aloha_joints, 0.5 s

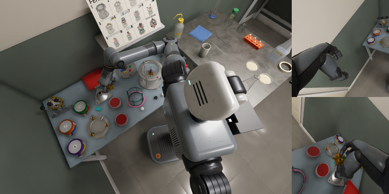R joints -28 63 27 135 84 -68 -21, 403 -356 274, 2 0 -100, 75 67 1, 17, tips 17 22 108, 26 68 109, 6 44 71, -13 40 64. L joints 16 86 52 139 110 -114 54, 327 297 608, 0 0 -100, -100 0 0, 59, tips 17 -9 124, 27 -84 125, 6 -85 125, -16 -86 121. Torso joints 782. Base. Camera 244 92 1043, -6 -39 -92, -98 21 -2
[0.278, 1.508, 0.912, 2.418, 1.919, -1.991, 0.942, 0.62, 0.017, -0.009, 0.124, 0.027, -0.084, 0.125, 0.006, -0.085, 0.125, -0.016, -0.086, 0.121, -0.497, 1.100, 0.464, 2.355, 1.473, -1.183, -0.360, 0.18, 0.017, 0.022, 0.108, 0.026, 0.068, 0.109, 0.006, 0.044, 0.071, -0.013, 0.040, 0.064, 0.782, 0.000, 0.000, 0.000]

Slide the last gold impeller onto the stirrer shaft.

[0.280, 1.510, 0.914, 2.420, 1.925, -1.992, 0.947, 0.62, 0.017, -0.009, 0.124, 0.027, -0.085, 0.125, 0.006, -0.086, 0.125, -0.016, -0.085, 0.121, -0.500, 1.098, 0.469, 2.354, 1.476, -1.186, -0.365, 0.14, 0.018, 0.024, 0.107, 0.026, 0.065, 0.108, 0.006, 0.044, 0.071, -0.013, 0.040, 0.063, 0.782, 0.000, 0.000, -0.089]
